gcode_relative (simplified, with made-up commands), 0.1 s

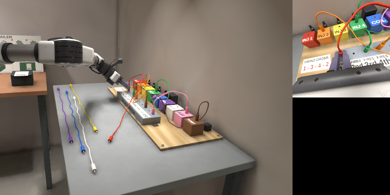R 785 390 77, 71 29 -64, 37 -93 -1, 11. Base. Camera 839 -816 443, 4 94 -33, 100 -2 6

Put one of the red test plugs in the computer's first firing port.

G91 G1 X0.4 Y0.2 Z-4.0 A0.0 B0.0 C0.0 S0.5
